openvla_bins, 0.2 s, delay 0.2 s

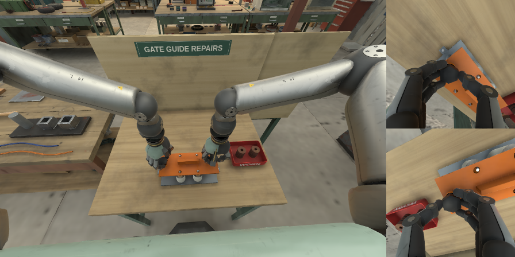R 93 131 611, 0 64 77, -97 -18 15, 32, tips 0 -23 144, 23 14 145, 0 26 147, -23 16 145. L -131 135 605, -1 63 77, 68 -57 47, 31, tips 0 23 145, 23 -16 145, 0 -27 147, -23 -17 145. Base. Camera 1520, 0 -64 -77

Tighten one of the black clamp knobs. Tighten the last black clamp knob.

127 128 128 129 174 184 34 128 128 128 128 128 128 128 128 128 128 128 129 128 129 127 128 182 193 33 128 128 128 128 128 128 128 129 127 128 129 127 128 128 128
